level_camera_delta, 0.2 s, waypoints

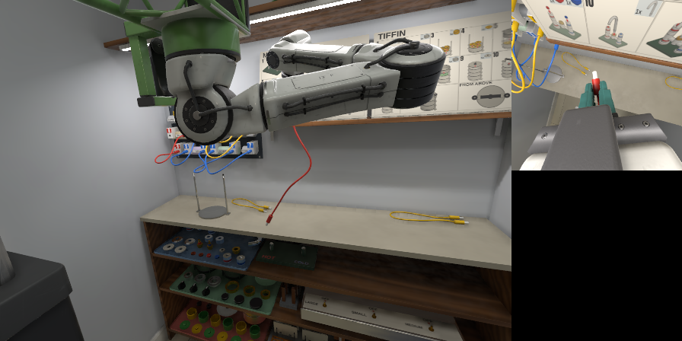R 119 21 867, -3 81 58, 100 0 4, 14. Base. Camera 476, -2 26 97, 100 7 0

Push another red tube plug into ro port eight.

R501500499500500500487 B500500500
